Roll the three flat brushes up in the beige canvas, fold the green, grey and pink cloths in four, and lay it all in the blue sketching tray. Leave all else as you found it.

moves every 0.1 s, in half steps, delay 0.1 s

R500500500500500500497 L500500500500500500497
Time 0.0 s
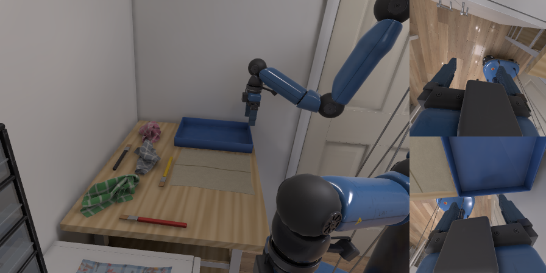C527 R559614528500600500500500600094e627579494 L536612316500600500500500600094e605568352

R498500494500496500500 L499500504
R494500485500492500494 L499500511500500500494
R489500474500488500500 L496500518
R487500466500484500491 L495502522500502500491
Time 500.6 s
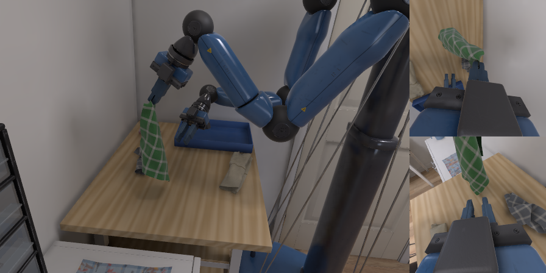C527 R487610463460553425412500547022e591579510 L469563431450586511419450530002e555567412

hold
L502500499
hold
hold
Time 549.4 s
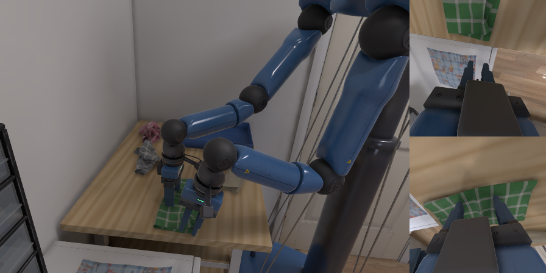C527 R483642425499600500516500599077e548570472 L498630379474596500595526482022e587597399

R468506504502500506500
R482508503501500504500
R496510501
R500510500
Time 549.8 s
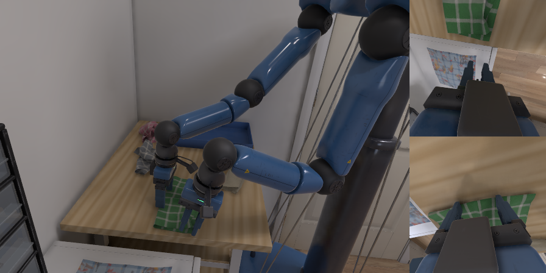C527 R477644426496600501516499599080e543565470 L498630379474596500595526482022e587597399

R502506499
R500502500
hold
hold
hold
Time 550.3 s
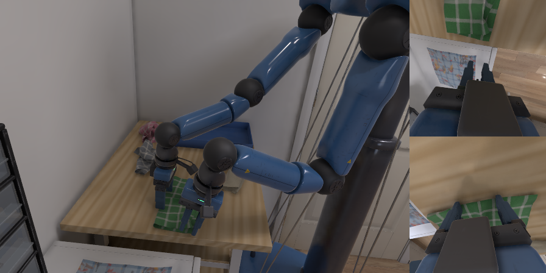C527 R477645426496600501516500599080e542564470 L498630379474596500595526482022e587597399

R500504500
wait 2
L500500500
hold
R502506501500500500493
R502504501
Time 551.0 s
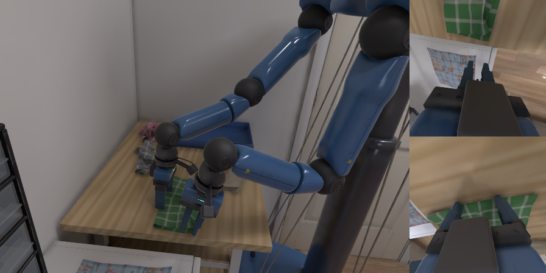C527 R477645426496600501516500599080e542564470 L498630379474596500595526482022e587597399

hold
hold
hold
hold
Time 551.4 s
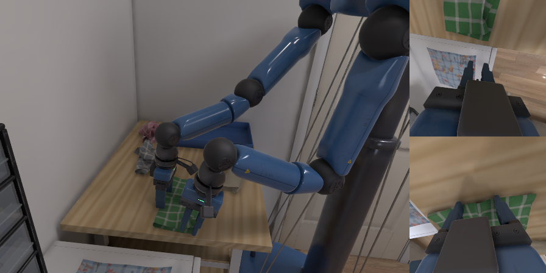C527 R477645426496600501516500599073e543564470 L498630379474596500595526482022e587597399

R501506502500500500496
hold
R501506502500500500494
hold
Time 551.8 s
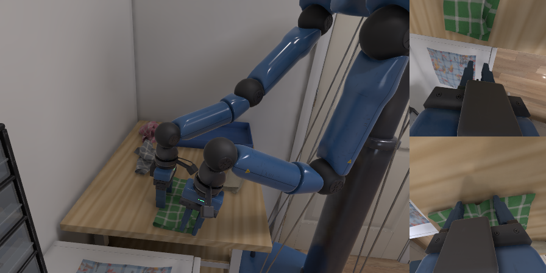C527 R477645426496600501516500599070e542564470 L498630379474596500595526482022e587597399

R502506499500500500495
hold
R502504501500500500495
hold
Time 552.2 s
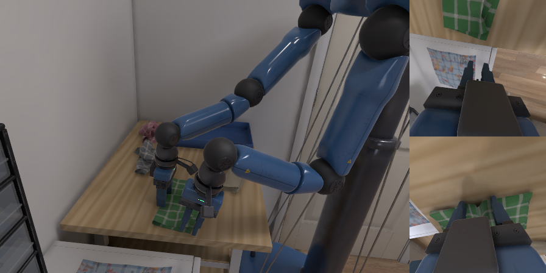C527 R477645426495600501516500599059e542564470 L498630379474596500595526482022e587597399

R500506500500500500495
hold
R502506501500500500495
hold
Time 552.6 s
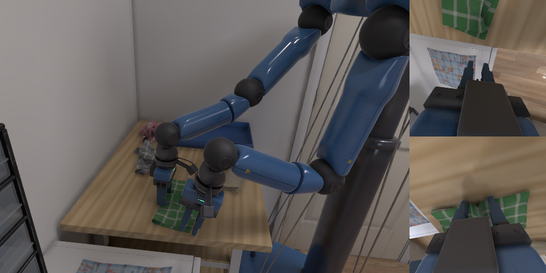C527 R477645426495600501515500599049e542564470 L498630379474596500595526482022e587597399

R501504502502500499495
hold
R502506499500500500495
hold
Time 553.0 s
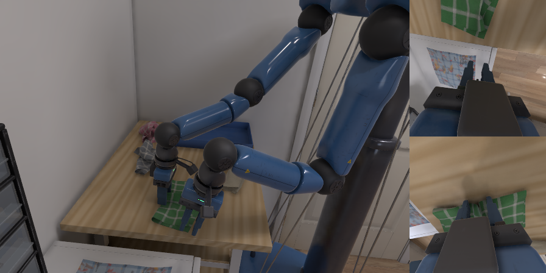C527 R477645426496600501515499599040e542564470 L498630379474596500595526482022e587597399

R501504502
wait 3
R502506501
hold
hold
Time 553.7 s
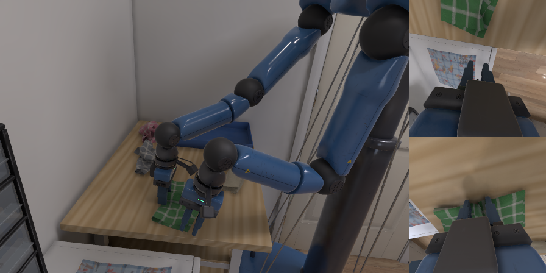C527 R477645426495600501515500599035e542564470 L498630379474596500595526482022e587597399

R501502502
R501498502
R502494501501500502500
R502490501501500502509
R506492500
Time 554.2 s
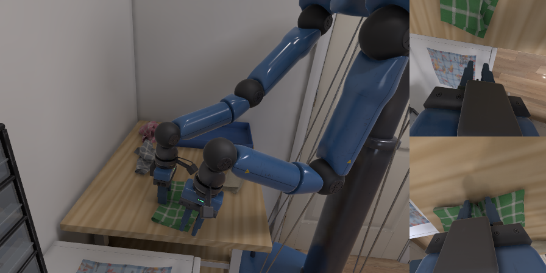C527 R477644426495600501515500599035e543565470 L498630379474596500595526482022e587597399

R510492497500500500517
R515496496
R522498496
R526500497
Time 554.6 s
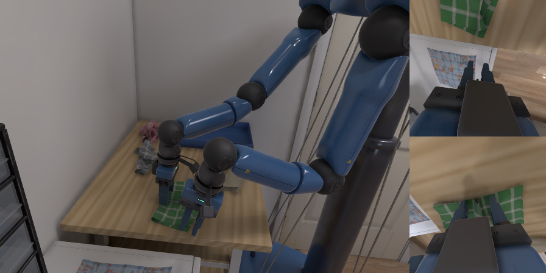C527 R479643426495600501515500599052e546568471 L498630379474596500595526482022e587597399

R528500497499500498504
R530500496498500494500
R532500496498500494500
R526500495498500494500
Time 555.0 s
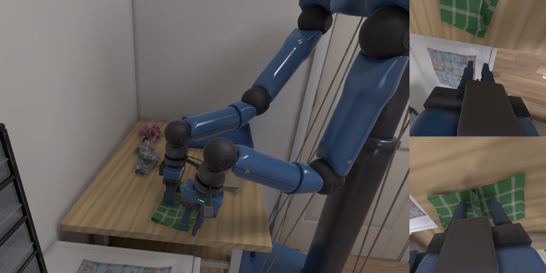C527 R485643425497600501515500599056e550573473 L498630379474596500595526482022e587597399

R518502497
R510500499
R504500501499500498503
hold
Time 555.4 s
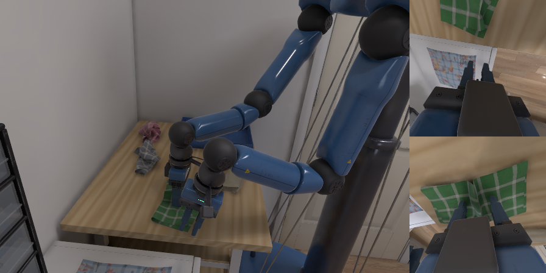C527 R490643424499600500515500599056e553575473 L498630379474596500595526482022e587597399

hold
hold
hold
hold
hold
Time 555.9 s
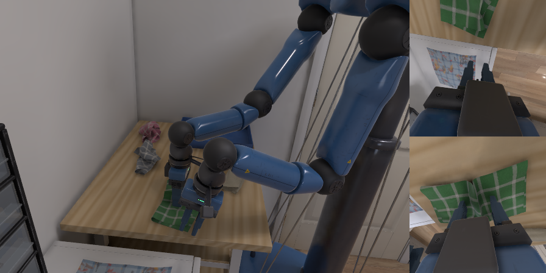C527 R490643424500600500515500599056e552575473 L498630379474596500595526482022e587597399

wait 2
R502502501500500500496
R505504503
R507506502
R507504502
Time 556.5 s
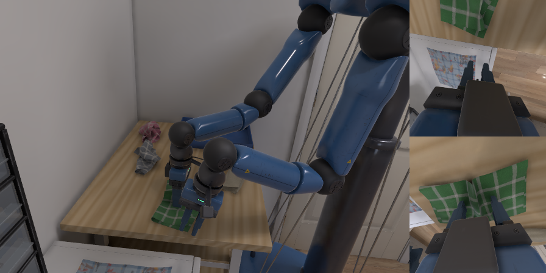C527 R490643425500600500515500599059e553575474 L498630379474596500595526482022e587597399

R502502501500500500496
hold
R500498500500500500496
hold
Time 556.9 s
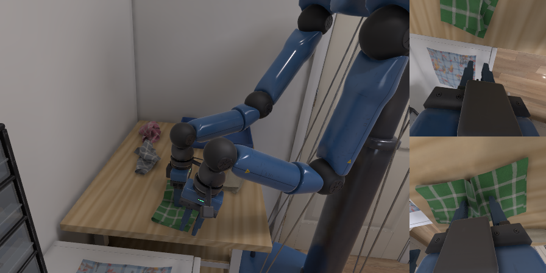C527 R491644425500600500515500599051e553576474 L498630379474596500595526482022e587597399

R500500500500500500496
hold
R500500500500500500496
hold
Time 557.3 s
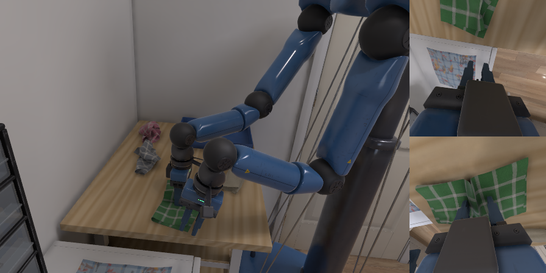C527 R491644425500600500515500599043e553576474 L498630379474596500595526482022e587597399

R500498500500500500496
hold
R500500500500500500497
hold
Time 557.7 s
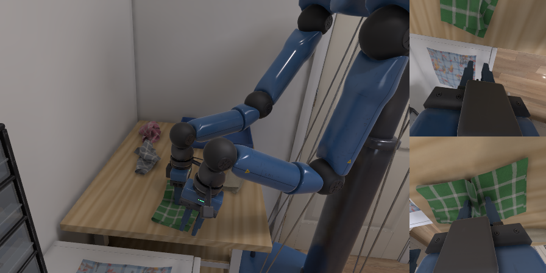C527 R491644425500600500515500599035e553576474 L498630379474596500595526482022e587597399

hold
R500498500500500500496
hold
R502500499500500500496
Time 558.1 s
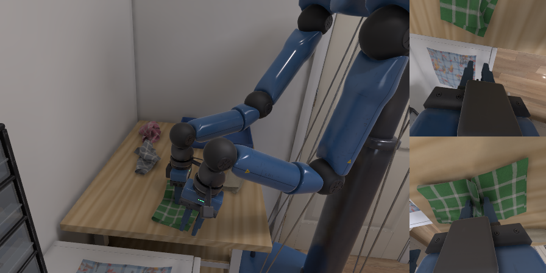C527 R491644425500600500515500599028e553576474 L498630379474596500595526482022e587597399

hold
R501500502500500500496
hold
R500498500500500500496
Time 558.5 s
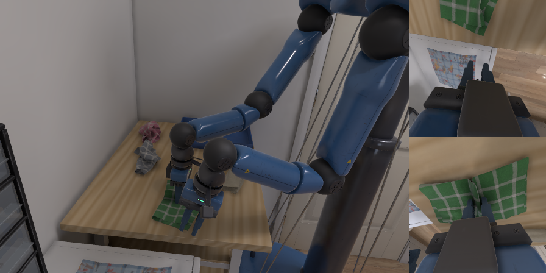C527 R491644425500600500515500599020e553576474 L498630379474596500595526482022e587597399

hold
hold
R500500500
R500500500500500500496
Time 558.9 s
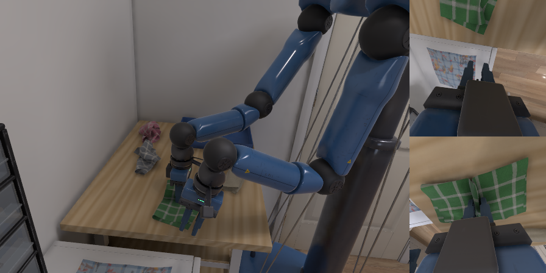C527 R491644425500600500515500599016e553576474 L498630379474596500595526482022e587597399

hold
R500500500500500500497
hold
R501500502501500502497
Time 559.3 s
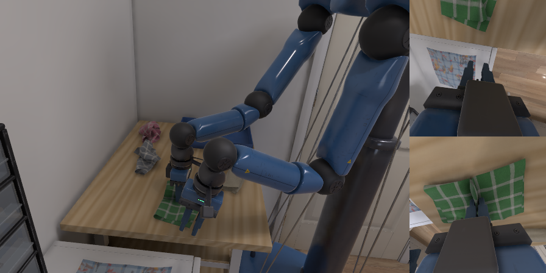C527 R491644425500600500515500599008e553576474 L498630379474596500595526482022e587597399

hold
hold
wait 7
R500494500499500498500
R500486500
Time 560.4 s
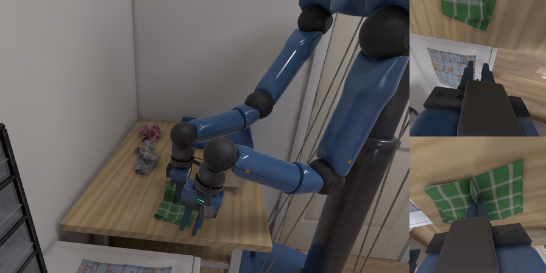C527 R491644425499600500515500599006e553576474 L498630379474596500595526482022e587597399

R500476500499500498500
R502472499
R500468500499500498506
R500466500
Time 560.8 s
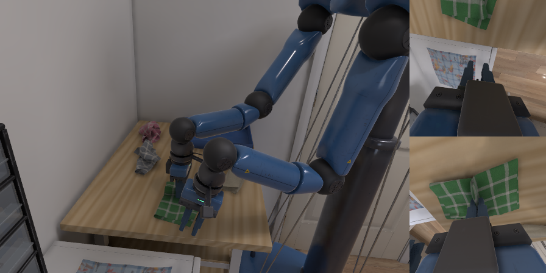C527 R491639425501600500515500599006e553576474 L498630379474596500595526482022e587597399

R500466500499500496500
R502468499
R500468500501500496500
R501468502501500496500
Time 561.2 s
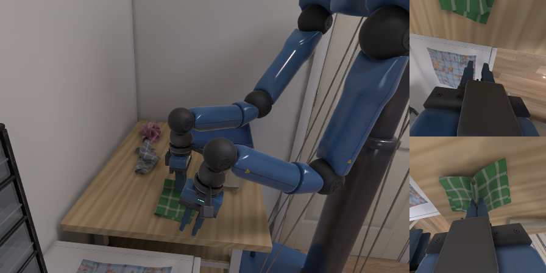C527 R491632425503600499515500599006e552575474 L498630379474596500595526482022e587597399

R501464502499500496500
R502462501499500496500
R501462504499500496500
R501464504499500496500
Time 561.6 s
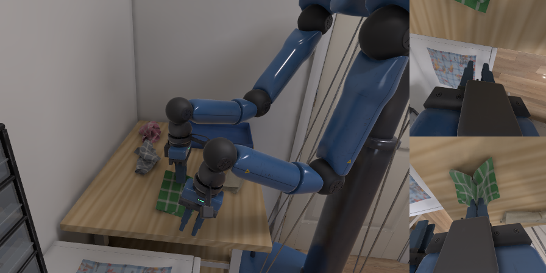C527 R491624425506600499515500599006e551574474 L498630379474596500595526482022e587597399

R501468504500500494500
R501474504
R501482502
R501488502499500498500
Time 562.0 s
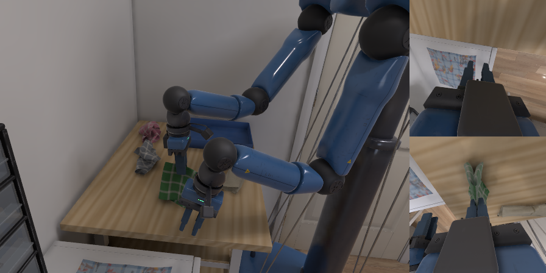C527 R491617426509600499515500599006e549573473 L498630379474596500595526482022e587597399

R501492502
R500496500
hold
hold
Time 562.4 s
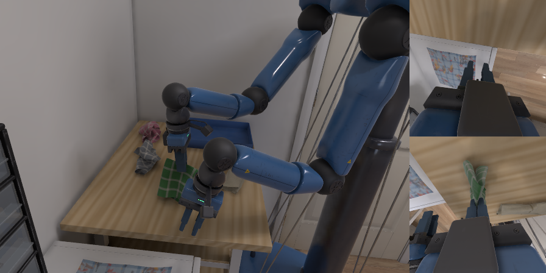C527 R491616426510599499515500599006e549572473 L498630379474596500595526482022e587597399

hold
hold
hold
hold
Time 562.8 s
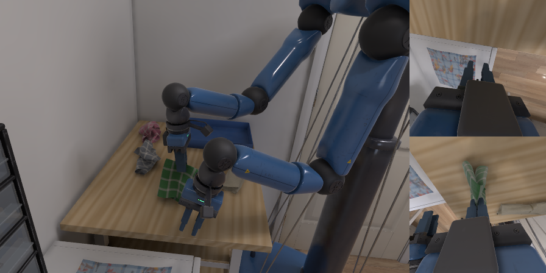C527 R491616426510599499515500599006e549572473 L498630379474596500595526482022e587597399

hold
hold
hold
hold
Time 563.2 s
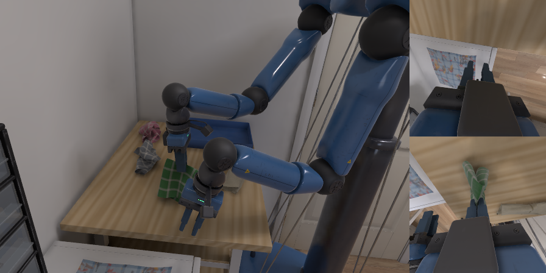C527 R491616426510599499515500599006e549572473 L498630379474596500595526482022e587597399

hold
hold
hold
hold
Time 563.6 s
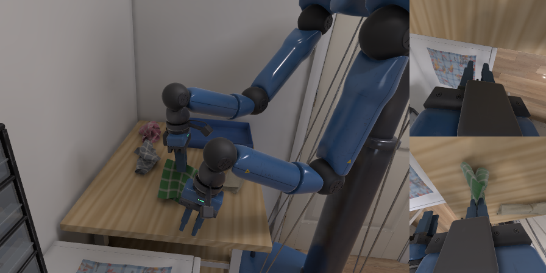C527 R491616426510599499515500599006e549572473 L498630379474596500595526482022e587597399

hold
hold
hold
hold
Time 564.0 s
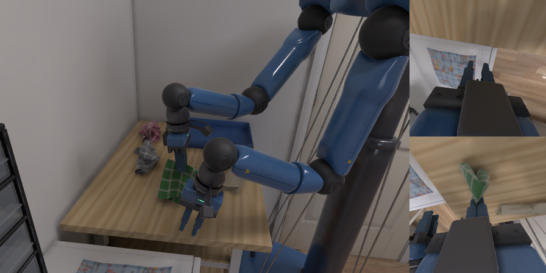C527 R491616426510599499515500599006e549572473 L498630379474596500595526482022e587597399

hold
hold
hold
hold
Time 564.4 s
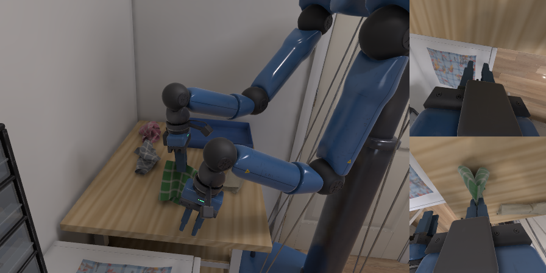C527 R491616426510599499515500599006e549572473 L498630379474596500595526482022e587597399

hold
hold
hold
hold
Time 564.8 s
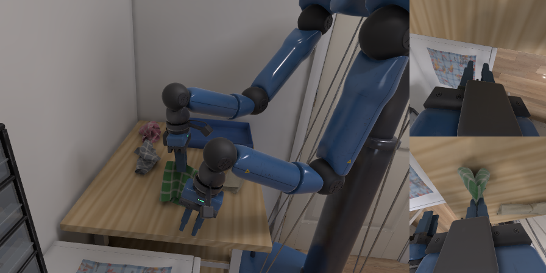C527 R491616426510599499515500599006e549572473 L498630379474596500595526482022e587597399

hold
hold
hold
hold
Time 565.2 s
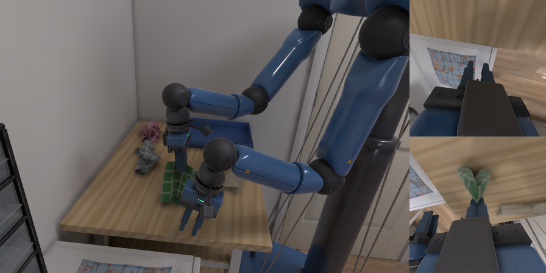C527 R491616426510599499515500599006e549572473 L498630379474596500595526482022e587597399

hold
hold
hold
hold
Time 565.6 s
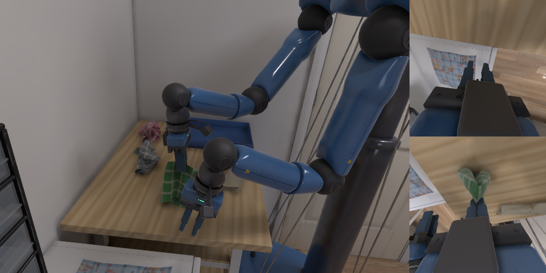C527 R491616426510599499515500599006e549572473 L498630379474596500595526482022e587597399

hold
hold
hold
hold
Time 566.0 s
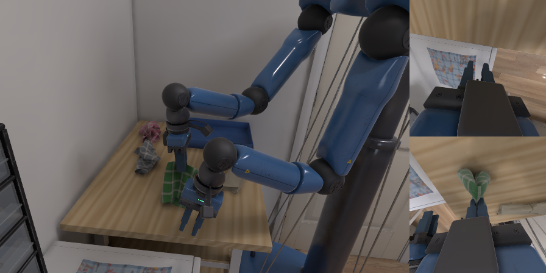C527 R491616426510599499515500599006e549572473 L498630379474596500595526482022e587597399

hold
hold
hold
hold
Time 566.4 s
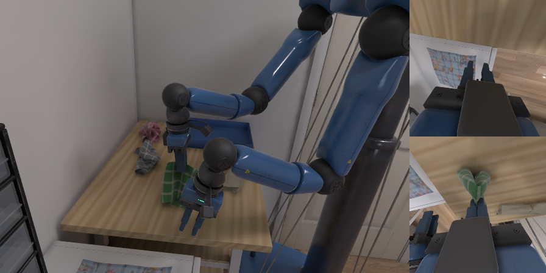C527 R491616426510599499515500599006e549572473 L498630379474596500595526482022e587597399

hold
R502504506498500501500
R504510514494500502500
R503516520492500502500
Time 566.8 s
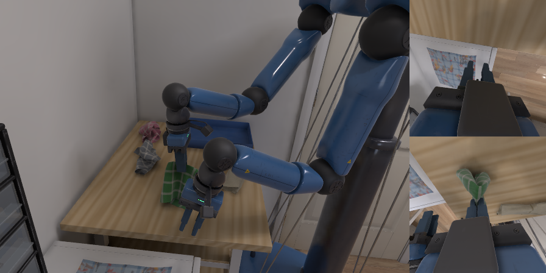C527 R491616427510599498515500599006e549573474 L498630379474596500595526482022e587597399

R504520524490500503500
R505522528491500504500
R505522528489500505500
R505522528488500503500
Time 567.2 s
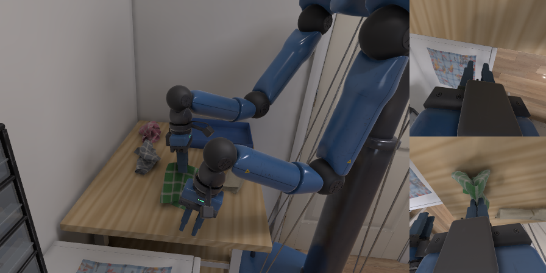C527 R492620432508599491515507599006e553578480 L498630379474596500595526482022e587597399

R506524530488500503500
R506526531488502503500
R506526531487502505500
R507524533487500505500
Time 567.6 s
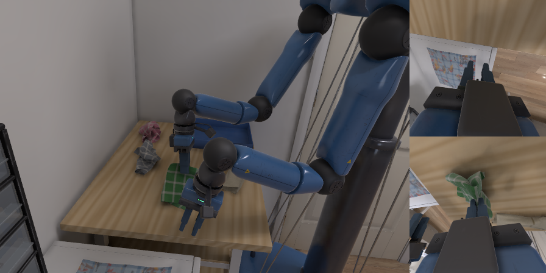C527 R493626438505598482515517597006e558584487 L498630379474596500595526482022e587597399

R507524535486500504500
R505524536486500504500
R506522538487500505500
R506520538487502505500
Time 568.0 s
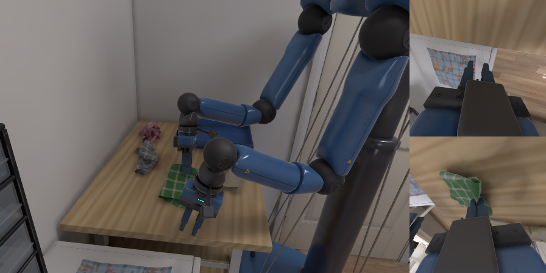C527 R494631446502596472515527595006e565589495 L498630379474596500595526482022e587597399

R508518539487502505500
R507518542489500505500
R507516544488500503500
R507514544488502503500
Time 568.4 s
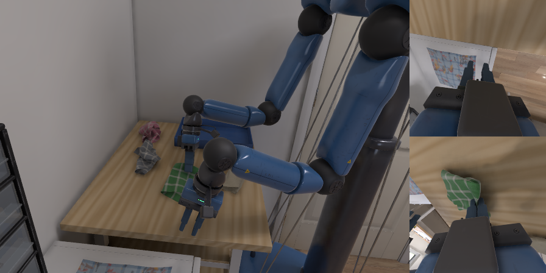C527 R495636455498593463514537592006e572593501 L498630379474596500595526482022e587597399

R507514544489502505500
R507512542491500504500
R506510540492500502500
R508508539494500502500
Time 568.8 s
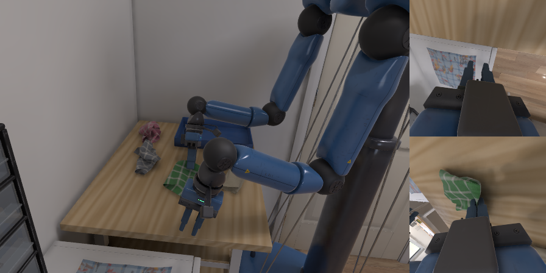C527 R497638464495589455514545588006e578595506 L498630379474596500595526482022e587597399

R507508542496500501500
R507506544496502501500
R507506544495502503500
R507506542
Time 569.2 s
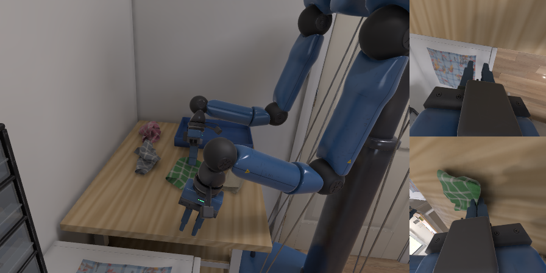C527 R498640473494587451514549586006e581596509 L498630379474596500595526482022e587597399

R508506539496500501500
R507504535
R506502530498500501500
R504502522
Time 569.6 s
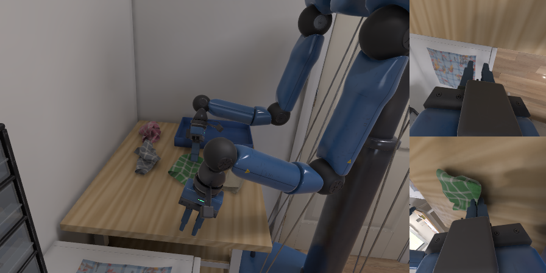C527 R500641482492585449513552584006e584597511 L498630379474596500595526482022e587597399

R502502514
R502500506500500500500
R501500502
hold
